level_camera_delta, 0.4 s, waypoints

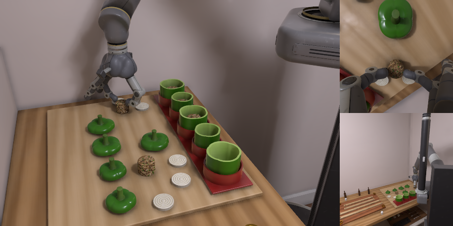R -162 523 979, -2 100 1, -87 -2 49, 35, tips 0 -31 158, 30 116 164, 0 27 160, -30 115 165. Base. Camera 569, 0 50 87, 100 1 0

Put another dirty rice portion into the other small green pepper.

R505480495500500500485t500504499i500489507m500494498r500490507 B501500501
